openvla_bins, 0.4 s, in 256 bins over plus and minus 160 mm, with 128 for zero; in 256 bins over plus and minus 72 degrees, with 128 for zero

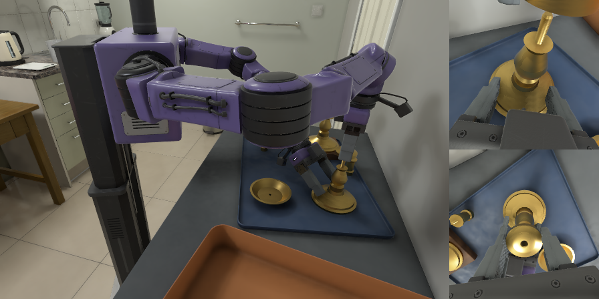R 309 3 670, -1 87 50, -46 44 -77, 50. L 291 101 750, 50 82 -26, -78 31 -55, 72. Base. Camera 1351, 1 -86 -50

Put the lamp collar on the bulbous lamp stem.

128 135 132 128 128 128 122 128 128 128 128 128 128 195 128 128 128
